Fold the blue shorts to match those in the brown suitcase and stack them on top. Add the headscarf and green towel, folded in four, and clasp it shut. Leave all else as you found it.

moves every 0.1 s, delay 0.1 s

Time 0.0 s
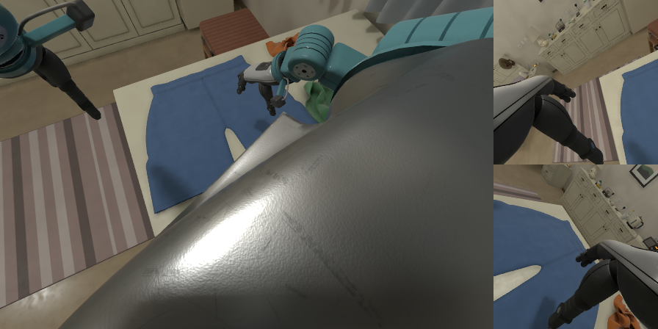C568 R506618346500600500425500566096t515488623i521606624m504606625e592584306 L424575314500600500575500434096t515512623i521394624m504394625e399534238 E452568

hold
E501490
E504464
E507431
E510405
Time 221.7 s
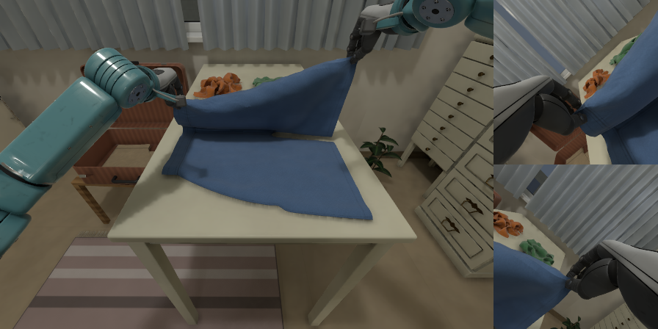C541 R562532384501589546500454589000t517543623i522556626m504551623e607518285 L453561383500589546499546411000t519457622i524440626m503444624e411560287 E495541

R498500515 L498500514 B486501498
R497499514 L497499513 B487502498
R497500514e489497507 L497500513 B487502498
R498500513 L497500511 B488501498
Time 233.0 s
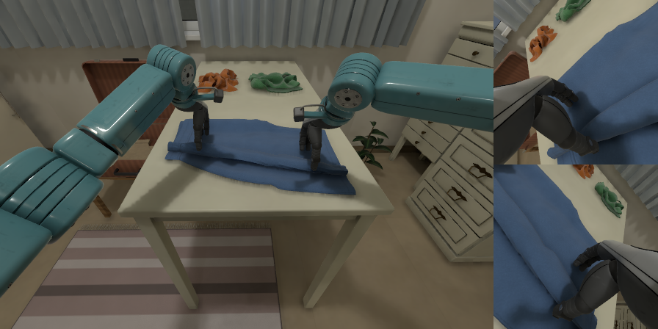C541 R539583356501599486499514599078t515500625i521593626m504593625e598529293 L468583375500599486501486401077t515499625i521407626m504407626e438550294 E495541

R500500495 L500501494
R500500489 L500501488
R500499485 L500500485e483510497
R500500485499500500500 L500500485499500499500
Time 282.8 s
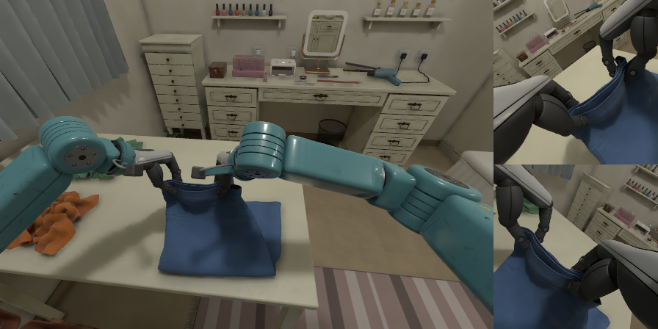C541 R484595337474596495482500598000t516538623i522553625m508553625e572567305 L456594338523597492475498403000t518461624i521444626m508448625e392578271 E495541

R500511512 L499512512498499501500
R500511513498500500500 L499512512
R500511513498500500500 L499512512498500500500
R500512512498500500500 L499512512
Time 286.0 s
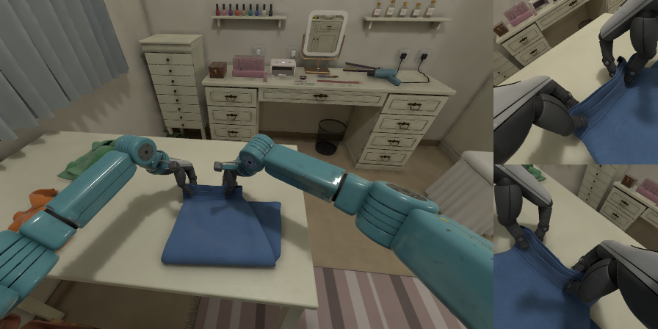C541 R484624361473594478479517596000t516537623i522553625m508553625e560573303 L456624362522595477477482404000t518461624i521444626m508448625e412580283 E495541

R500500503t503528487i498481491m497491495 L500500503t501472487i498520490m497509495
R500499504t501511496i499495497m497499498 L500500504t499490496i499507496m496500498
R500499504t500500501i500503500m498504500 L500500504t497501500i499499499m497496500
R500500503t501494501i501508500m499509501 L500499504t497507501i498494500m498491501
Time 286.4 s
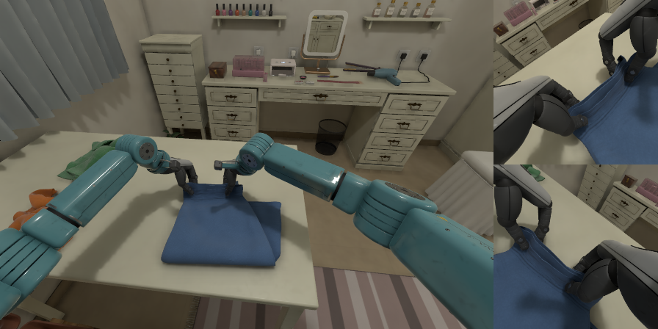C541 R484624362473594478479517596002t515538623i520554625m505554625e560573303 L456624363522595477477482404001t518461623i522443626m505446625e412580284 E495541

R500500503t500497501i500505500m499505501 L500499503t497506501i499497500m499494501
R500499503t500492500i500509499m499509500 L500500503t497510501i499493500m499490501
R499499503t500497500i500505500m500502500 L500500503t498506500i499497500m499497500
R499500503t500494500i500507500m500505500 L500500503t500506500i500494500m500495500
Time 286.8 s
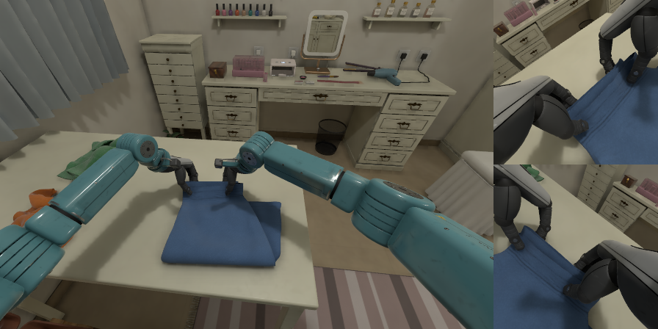C541 R484623364473594478479517596018t515531624i521564625m504564625e558572304 L455624364522595477477482404019t514470625i520436625m504436626e414579285 E495541

R500500503t500498500i500501500m500502500 L501500503t501501500i501499500m500499500
R500499503t500495500i500503500m500505500 L501500504t501504500i501496500m500495500
R500499503t500498500i500501500m500502500 L500499504t500501500i500499500m500498500
R500500504t500494500i500505500m500505500 L499499503t500505500i500495500m500494500
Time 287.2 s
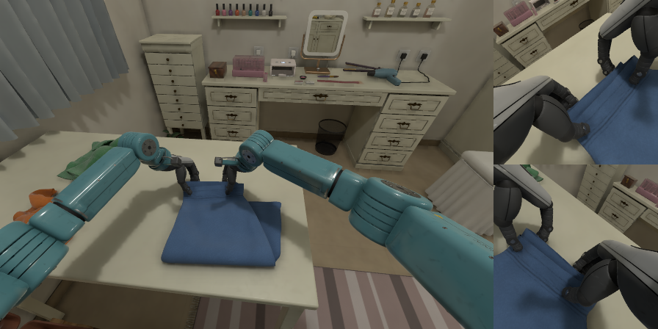C541 R484623365473594478479517596026t515527624i521568625m504567625e557572304 L456624366522595477477482404026t515474625i521433626m504433626e415578286 E495541

R500500504t500498500i500502500m500502500 L500500503t500501500i500499500m500499500
R500500503t500494500i500505500m500506500 L500500503t500506500i500494500m500494500
R500500503t500498500i500501500m500502500 L501499503t500502500i500499500m500499500
R500499503t500493500i500506500m500506500 L500500503t500507500i500494500m500494500
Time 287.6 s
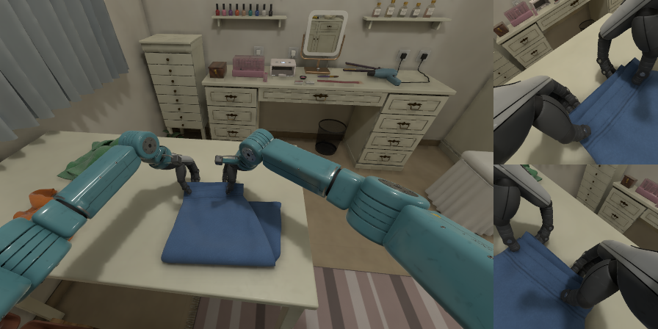C541 R484623367473594478479517596035t515522624i521572625m504572625e556571304 L456623367522595477477482404034t515478625i521428626m504428626e416577287 E495541

R500499503t500495500i500504500 L500500503
L500500502i500496500
L500500501
hold
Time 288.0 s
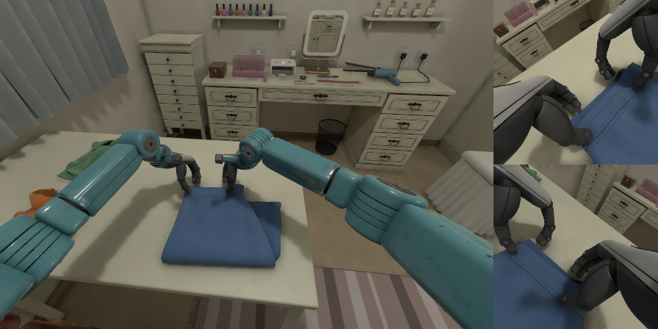C541 R484623367473594478479517596043t515518624i521576625m504576625e555571304 L456623368522595477477482404043t515482624i521424626m504424626e417576287 E495541

hold
R500500500500500499500
hold
R500500503 L500500503
R501500509 L500500509
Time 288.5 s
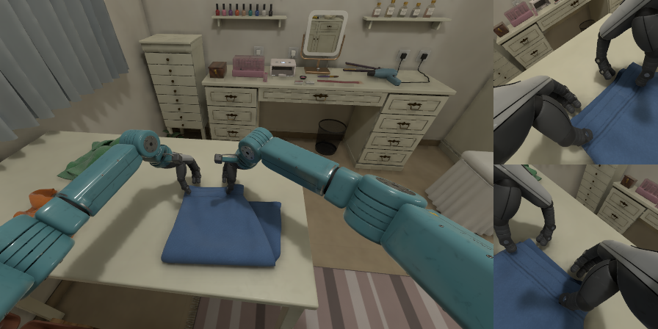C541 R484623368474594478479517596043t515518624i521576625m504576625e555571304 L456624368522595477477482404043t515483624i521424626m504424626e418576288 E495541

R501500514 L501499513
R501500515 L501499515500499501500
R500500515 L500499516
R500500515 L500499515
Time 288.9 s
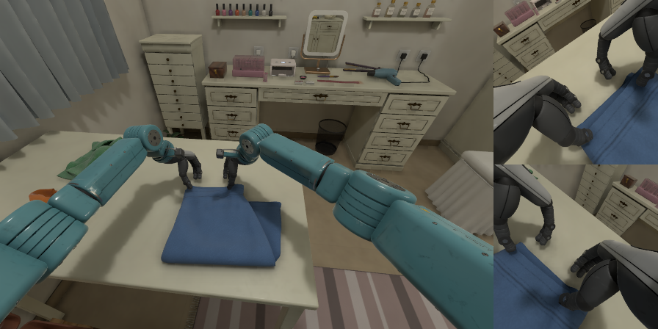C541 R484623374474594477479517596043t515518624i521576625m504576625e548567304 L456623375522595477478482404043t515483624i521424626m504424626e425570292 E495541

R500497512501501500500e484487501 L500497512501500500500
R501492507e496488503 L501492508
R501487504502500500500 L501488504
R500486502 L500486502501500500500
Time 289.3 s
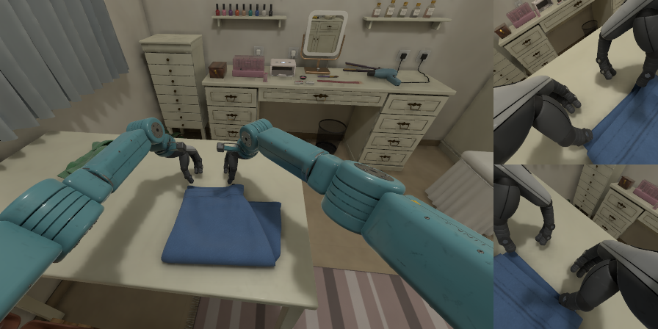C541 R485620378474594479480516597043t515518624i521576625m504576625e545563305 L456620378522595477478482404043t515483624i521424626m504424626e430564295 E495541

R500485501 L499485501
R500484501501500500500 L499485500501500500500
R500485501 L501485501
R500485501501500500500 L501485501501500500500
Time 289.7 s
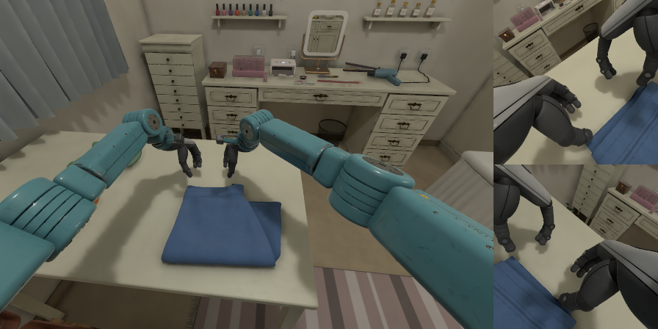C541 R485614378474594480480515597043t515518624i521576625m504576625e547561306 L456614379522595479478484404043t515483624i521424626m504424626e427564295 E495541

R500485501 L500485501
R500485501501500500500 L499485501501500500500
R500488501 L500487501501500500500
R501494500
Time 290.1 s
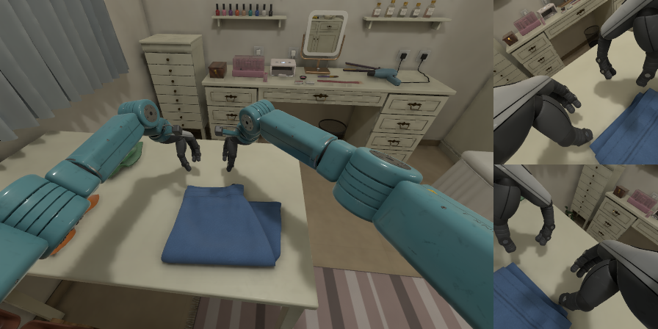C541 R485608379474595482480513597043t515518624i521576625m504576625e548558307 L456608379522596480478485404043t515483624i521424626m504424626e426563295 E495541

hold
hold
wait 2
B499500500
B492501498
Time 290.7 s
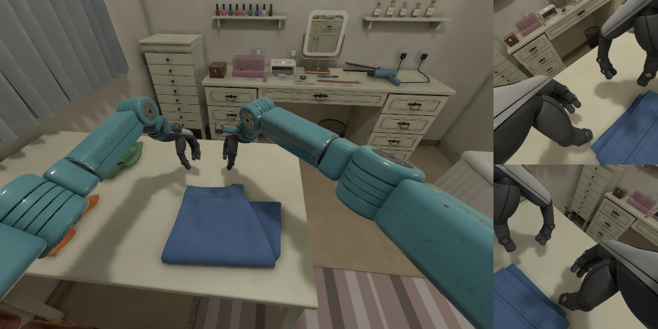C541 R485607379474595481480513597043t515518624i521576625m504576625e549558307 L456607379522596480478485404043t515483624i521424626m504424626e426562295 E495541

B478503495
B463505492
B452506489
B448507488
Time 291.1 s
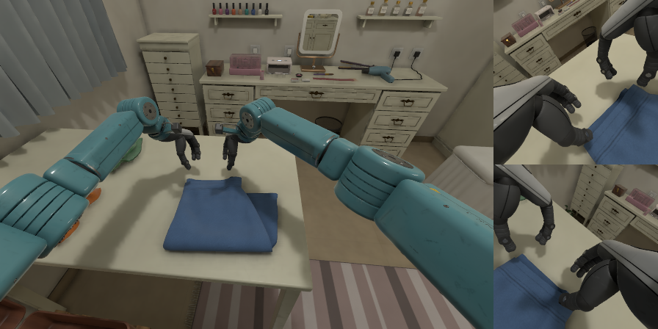C541 R485607378474595481480514597043t515518624i521576625m504576625e548558310 L456607379522595480478485404043t515483624i521424626m504424626e426562297 E495541

B450507489
B459506491
B472504493
B488501497
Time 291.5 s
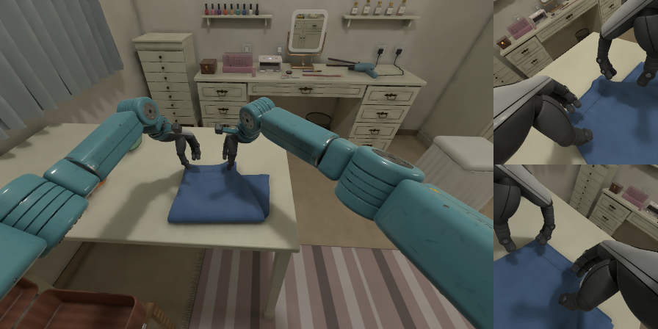C541 R485607379474595482480513597043t515518624i521576625m504576625e549559310 L456607380522596481478486404043t515483624i521424626m504424626e426563297 E495541

R500502503
hold
hold
hold
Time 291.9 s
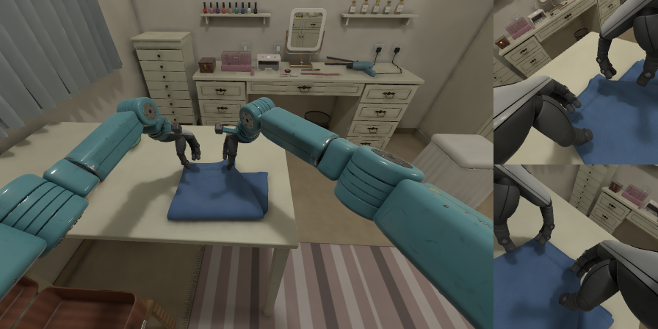C541 R485607379474595481480513597043t515518624i521576625m504576625e549558307 L456607379522596480478485404043t515483624i521424626m504424626e426562295 E495541

hold
hold
R504501491501500498500t500499500i500502500m500501500 L499501491501500502500t500501500i500499500m500499500
R508501482502500496500t500498500m500502500 L498501481503500504500i500498500m500498500
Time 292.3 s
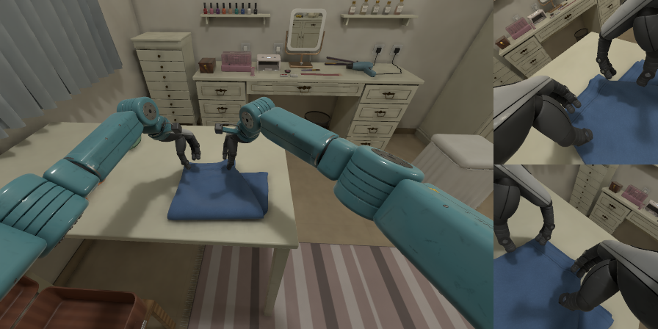C541 R485607377475595482480513597044t515517624i521576625m504576625e551559307 L456607378521596481478486403043t515483624i521424626m504424626e424564294 E495541

R511502478503500495500t500492500i500507500m500507500 L497502476503500504500t500507500i500493500m500493500
R510502478503501494500t500498500i500502500m500502500 L497502476503499504500t500502500i500498500m500499500
R510503478503501494500t500494500i500506500m500506500 L497503476503499504500t500506500i500494500m500495500
R510503478502500495500t500498500i500502500m500502500 L498503476502500504500t500502500i500499500m500499500
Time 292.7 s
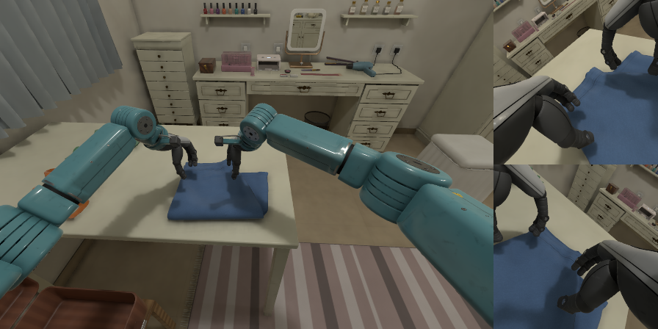C541 R489608369482597486482510598053t515513624i521581625m504581626e560561307 L454608369515598486480489403051t515486625i521420626m504420626e414572289 E495541

R511502478502500495500t500493500i500507500m500507500 L498502476502500504500t500507500i500493500m500493500
R511502478502500495500t501498500i500501500m500501500 L498502477503500505500t501501500i500499500m500498500
R510502478503500495500t501494500i500506500m500506500e516500498 L497502477503500505500t501506500i500494500m500494500
R509503478503500494500t500498500i500502500m500502500e513498499 L497502477502500504500t500502500i500498500m500498500
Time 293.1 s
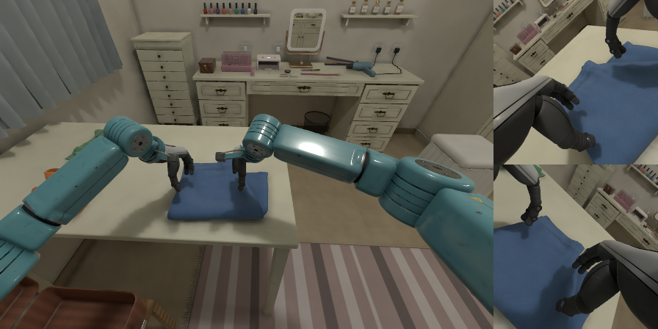C541 R495609359490599491483507598063t515508624i521586625m504586626e570563306 L453609358508599491481493402061t515491625i521415626m504415626e404578280 E495541

R509503478502500494500t500493500i500507500m500508500 L498503477502500504500t500508500i500492500m500492500
R510502479502500495500t500497500i500502500m500502500 L498503477503500504500t500503500i500498500m501497500
R510502479502500495500t500493500i500507500m500507500 L497502477503500504500t500507500i500493500m501493500
R509504479502500495500t500489500i500510500m500510500 L497504478502500504500t500511500i500490500m500490500
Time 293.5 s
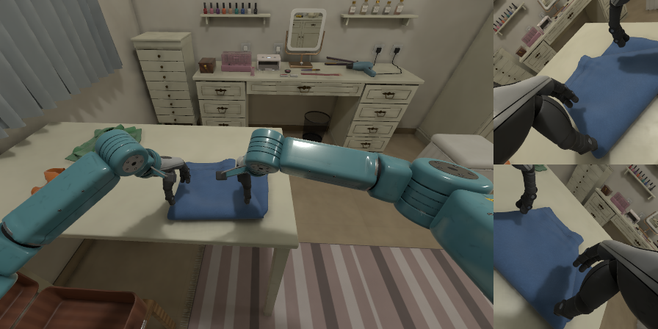C541 R499610350497600495483504598074t515502625i521591626m504591626e575563305 L451610348502600496481496402073t515497625i521409626m504409626e399581274 E495541

R505512483501500496500t500485499i500511500m500515500 L498512483501500503500t500515498i500486498m500485499
R502519489i500508499 L499519489i500489498
R500523492i500505498 L500522492e496506490
R499523492 L500523492e496505491
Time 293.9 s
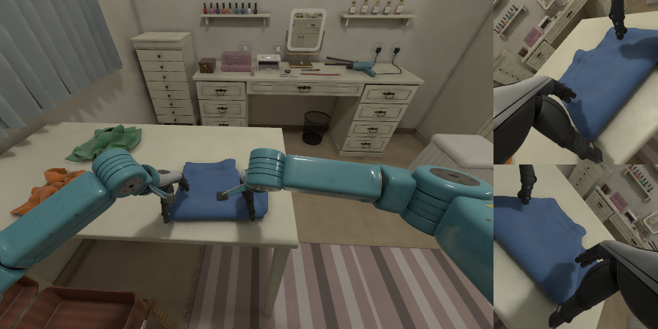C541 R501617344501600496483504599096t515488623i521602626m504606626e576567304 L451617342499600497482496402096t515511623i521394624m504395625e396584269 E495541

R499523495 L500523495
R500522498 L500523498
R500514500 L500514501
R500505500 L500505500
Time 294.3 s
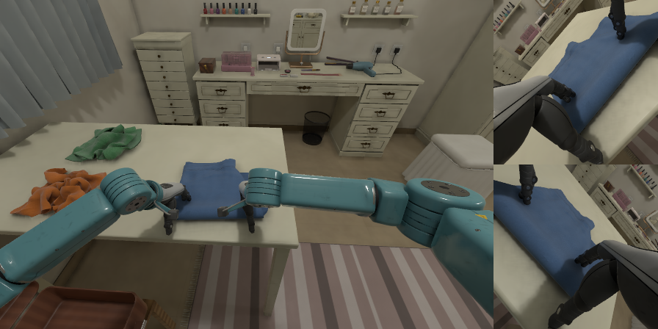C541 R500626342501600496483504599096t515488623i521601626m504606626e576571302 L451626341499600496482496402096t515512623i521394624m504394625e396587267 E495541

hold
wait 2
Lm500499500
R500500501 Lm500499501
hold
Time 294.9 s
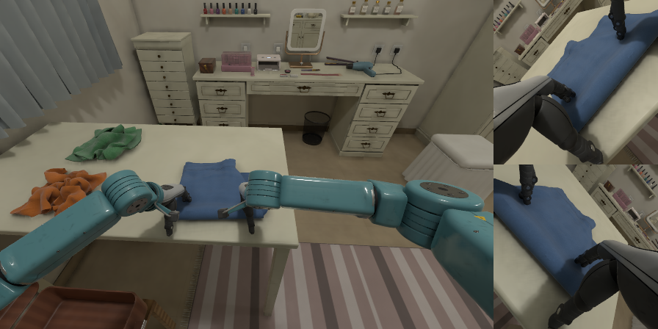C541 R500626343501600496483504599096t515488623i521601626m504606626e576571302 L451626341499600497482496402096t515512623i521394624m504394625e396587267 E495541

R500500501
hold
Rm501500499
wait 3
R500501500 L500501500m499499499
R500503500 L500502500
R500503500 L500503500
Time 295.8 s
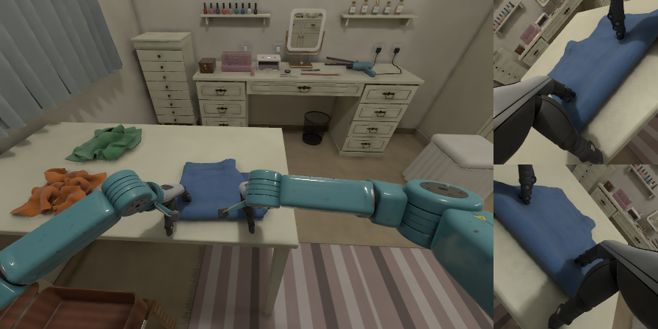C541 R501626343501600496483504599096t515488623i521601626m504606625e576572302 L451626341499600497482497402096t515512623i521394624m504394625e396587267 E495541

R500503500i500505498 L500503500
R500503500i500506498m500501501 L500503500
Ri500507498 L500503500
R500502500i500507498m499500501 Li500501500
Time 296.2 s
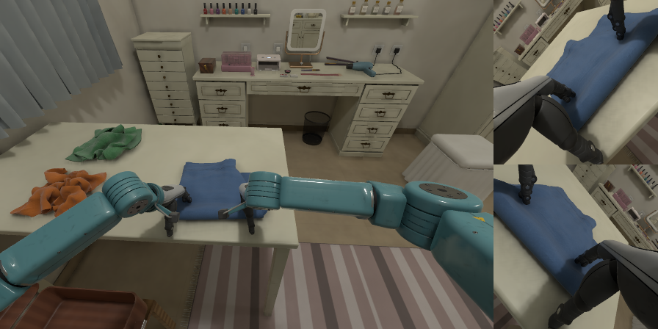C541 R500627343501600497483504599096t515488623i521602625m504606625e576572302 L451627341499600497481497402096t515512623i521394624m504393625e396587267 E495541

Lm501500500
R500502500i500502499 L500503500
Ri500499500
Rm500501500
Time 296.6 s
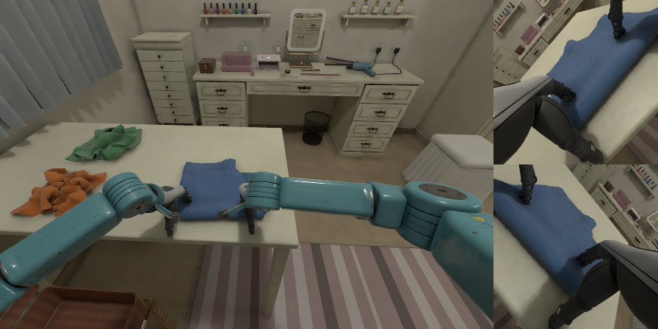C541 R500627343501600497483503599096t515488623i521607624m504606626e576572302 L451627341499600497482497402096t515512623i521394624m504394625e396587266 E495541

hold
hold
Lm500500501
Ri500504499
hold
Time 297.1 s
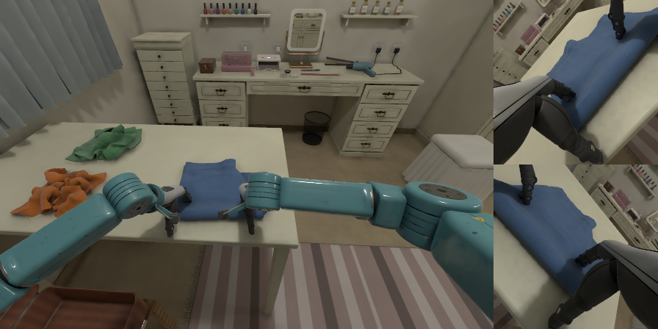C541 R500627343501600497483503599096t515488623i521603625m504606626e576572302 L451627341499600497482497402096t515512623i521394624m504394625e396587266 E495541

Ri500504498m500501499 Li500501500
Li500502500
R500503500 Li500503500m500499500
Rm501501500 Li500504501
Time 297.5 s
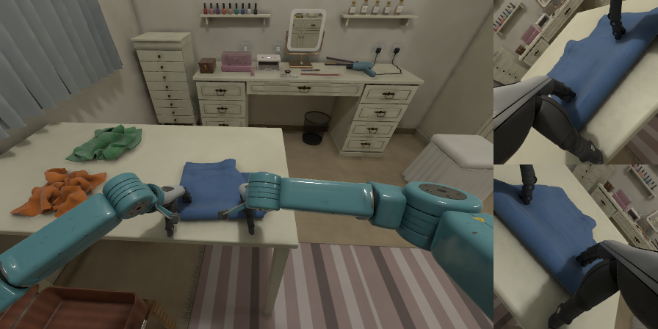C541 R500627343501600497483503599096t515488623i521607623m504607625e576572302 L451627341499600498482497402096t515512623i521396624m504394625e396587266 E495541

Ri501501500 Li500505502
R500502499i501500501 L500503499i499506502
R500502495 L499503496i499507502
R500502492i500498501m500500501 L499503492i500507502
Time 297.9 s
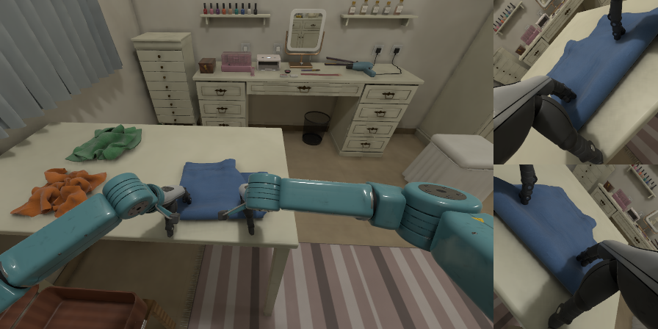C541 R500627343501600497484503599096t515488623i522608623m504607625e576572302 L451627341499600498482498402096t515512623i521399625m504394625e396587266 E495541

R500502490 L499503490i500507501
R500502489499500500500i500499500 L499503490i500506501
R500503489m500496501 L499503490i500506501
R499503489m500495501 L499503491m500502500
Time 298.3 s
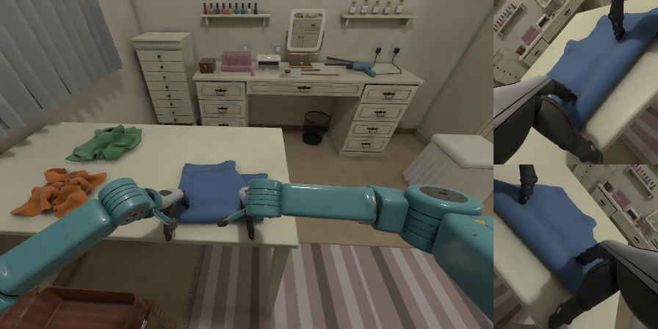C541 R500627338501600498484503599096t515488623i522607624m504610625e577573301 L451627337499600498482498402096t515512623i520403626m504392625e394588264 E495541

R499502489i499499500 L500503490i500505501
R500502489m500494501 L499503490i500506501m501503500
R500503489i499498500 L499503490m501502501
R500503488m500494501 L499503491m500502501
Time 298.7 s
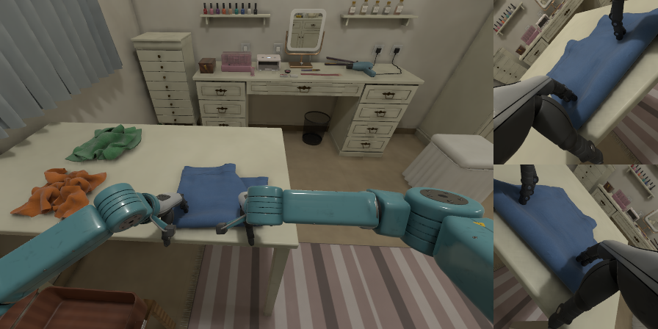C541 R500627334500600498483502599096t515488623i521606624m504608625e577574301 L450627334500600498482498402096t515512623i520405626m505393625e392588262 E495541

R499503489i500497501 L499503490m500502501
R499503489i500496501m501494501 L499503490
R500503488i500494502 L499503490i501505501
R500503488i500493502 L499503490
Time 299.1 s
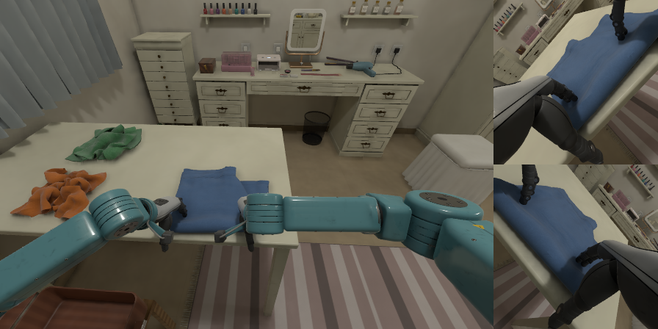C541 R500628330501600498484502599096t515488623i521603624m504606625e577576300 L450627330500600498482498402096t515512623i521405626m504394625e391588259 E495541

R499503489i500493502m500495502 L499503490
R499503489i500493502 L500503490
R500503488i500493502 L499503490i500504501
R500503488 L499503490m499501500
